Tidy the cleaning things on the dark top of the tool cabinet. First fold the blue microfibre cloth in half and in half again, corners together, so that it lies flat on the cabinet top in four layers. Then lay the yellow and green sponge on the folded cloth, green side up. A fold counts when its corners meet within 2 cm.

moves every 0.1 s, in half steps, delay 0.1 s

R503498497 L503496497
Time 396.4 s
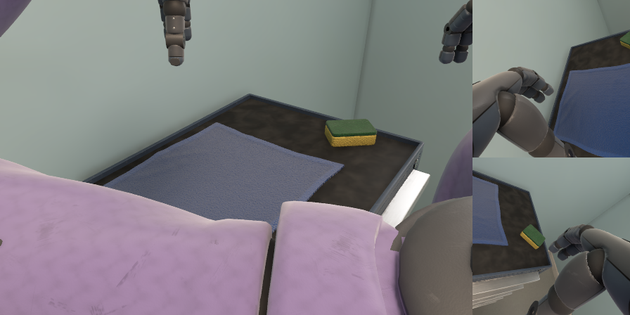C532 R575539363501600500488500599083t517489604i526592607m507592607e654501352 L483527357500600500511500401083t517511604i526408607m507408607e449526285

R503504497 L504502498e500508506
R503516500e499522507 L503516500e503530515
R502532501e499534510 L502532501e501550520
R502546501e498544511 L502546501e500558516
R503550500e498552514 L503548500e500562516
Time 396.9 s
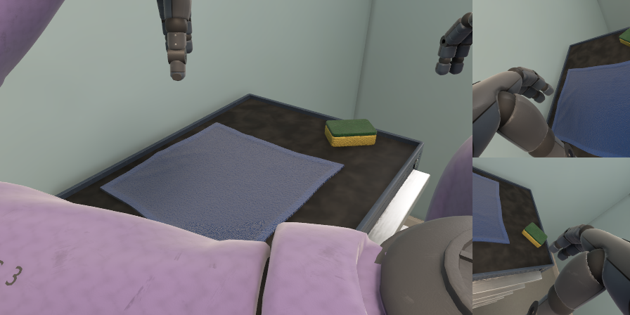C532 R575547363501600500488501599083t517489604i526592607m507592607e653507354 L483534358500600500511500401083t517511604i526408607m507408607e449535288

R503536497e498544511 L503536497e501552517
R504532495e497540510 L504534495e500548516
R504538495e497544513 L504538495e500552518
R501540498e497546513 L503540497e500556518
R501536498e497544513 L503536497e500554521
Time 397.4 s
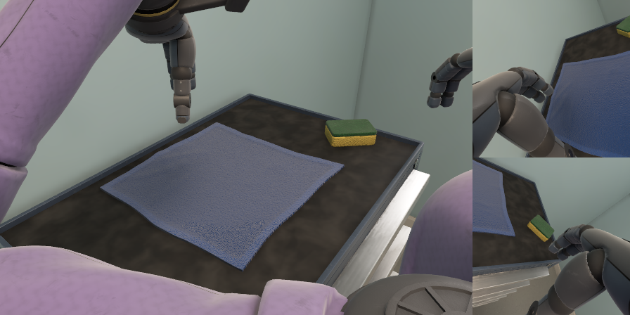C532 R575557363501600500488500599083t517489604i526592607m507592607e653517356 L483545358500600500511500401083t517511604i526408607m507408607e448547290

R502526494e495540512 L504526495e503552527
R504510493e496522507 L504508495e503532524
L502498494e504510514
L502494494
hold
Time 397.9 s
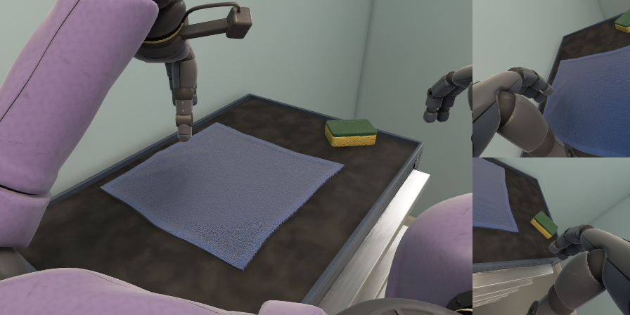C532 R575561362501600500488500599083t517489604i526592607m507592607e652524358 L483549357500600500511500401083t517511604i526408607m507408607e449557295

hold
hold
Le498490493
Le494482482
Le494480479
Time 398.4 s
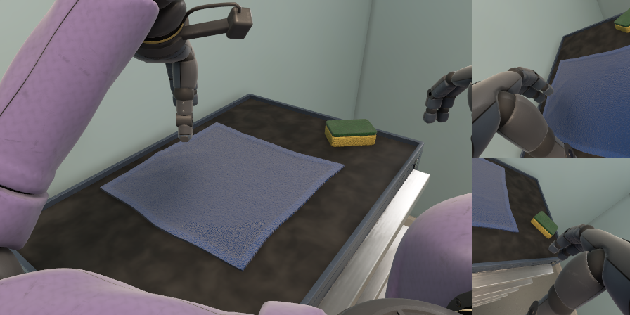C532 R575562363501600500488500599083t517489604i526592607m507592607e652524358 L484549357500600500511500401083t517511604i526408607m507408607e448555293

Le494482479
Le496482483
Le496482483
Le498482487
Le496484486
